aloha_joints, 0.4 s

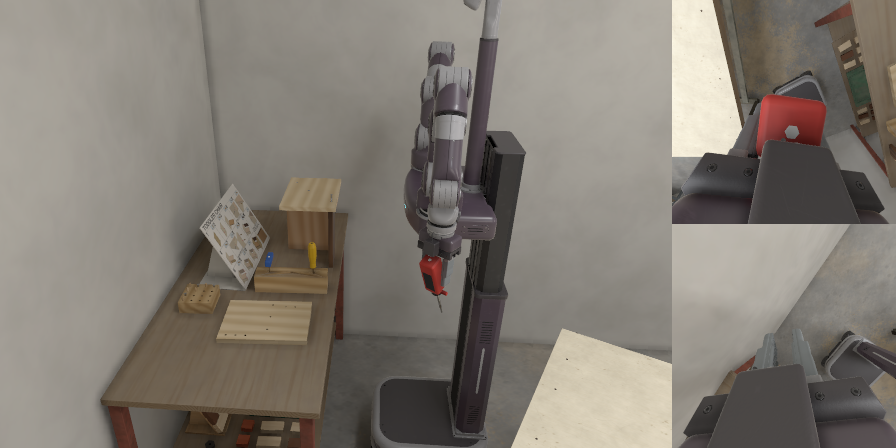R joints 100 13 28 105 -37 15 71, -47 -609 1185, -21 -35 -91, -70 70 -11, 22. L joints 85 2 25 121 1 31 -35, 86 469 1189, 1 1 -100, 77 -64 0, 46. Torso joints 917. Base. Camera 244 1613 1908, 7 -89 -45, -100 -8 0
[1.477, 0.037, 0.436, 2.120, 0.010, 0.541, -0.606, 0.49, 1.739, 0.225, 0.485, 1.832, -0.648, 0.255, 1.239, 0.24, 0.917, 0.000, 0.000, 0.000]

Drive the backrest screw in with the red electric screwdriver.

[1.479, 0.035, 0.434, 2.120, 0.011, 0.542, -0.608, 0.38, 1.670, 0.090, 0.939, 1.615, -0.764, 0.018, 1.329, 0.24, 0.917, 0.000, 0.000, 0.000]
